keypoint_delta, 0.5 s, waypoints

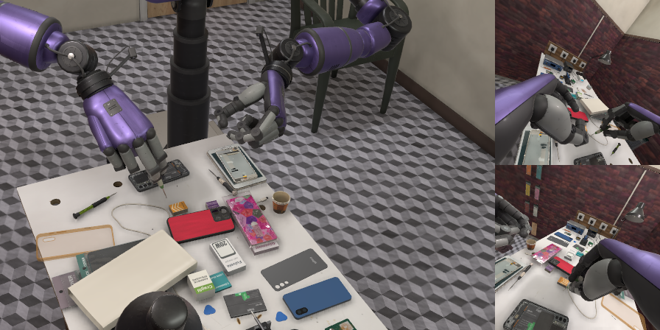R -159 1011 1180, 34 94 0, 50 -18 -84, 0, tips 26 70 217, 41 91 218, 11 97 219, -17 75 98, -39 74 89. L 17 953 1283, -80 37 -48, -51 0 86, 10, tips 30 -56 195, 30 -109 198, 11 -76 130, -17 -70 115, -37 -68 104. Camera 1126, 5 64 77, 100 -8 0

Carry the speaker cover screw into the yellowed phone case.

R501492500499500501499500501t499507498i500499500m499493497r500500499l501500500 L500500500503500496498500504t500500500i500501500m500499500r500500500l500500500
